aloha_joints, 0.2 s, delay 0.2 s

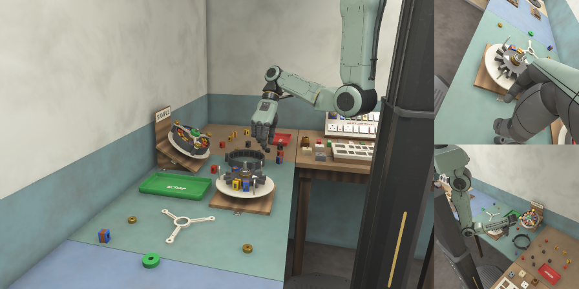R joints 40 -12 115 31 -113 -103, 316 -92 143, -3 -11 -99, 30 95 -11, 19, tips 20 29 148, 20 83 150, 8 52 89, -14 49 79. Torso joints 835. Base. Camera 204 1029 512, 26 -91 -32, -96 -27 0
[0.698, -0.206, 2.009, 0.534, -1.966, -1.794, 0.17, 0.020, 0.029, 0.148, 0.020, 0.083, 0.150, 0.008, 0.052, 0.089, -0.014, 0.049, 0.079, 0.835, 0.000, 0.000, 0.000]

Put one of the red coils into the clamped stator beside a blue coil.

[0.955, -0.107, 1.872, 0.492, -1.950, -1.863, 0.17, 0.020, 0.030, 0.148, 0.020, 0.083, 0.150, 0.007, 0.053, 0.089, -0.013, 0.049, 0.079, 0.835, 0.000, 0.000, 0.000]
